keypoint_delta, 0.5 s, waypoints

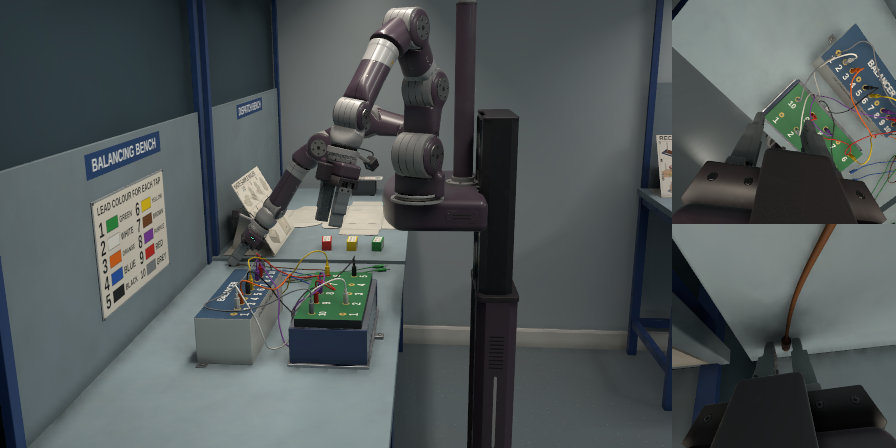R -349 677 2252, -64 77 -9, 12 -1 -99, 22. L -22 357 1485, -23 97 -11, -48 -1 88, 50. Base. Camera 696, 0 24 97, 100 2 0

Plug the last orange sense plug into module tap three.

R499465498497500533504500472 L500500500500500500500500500 B500500500
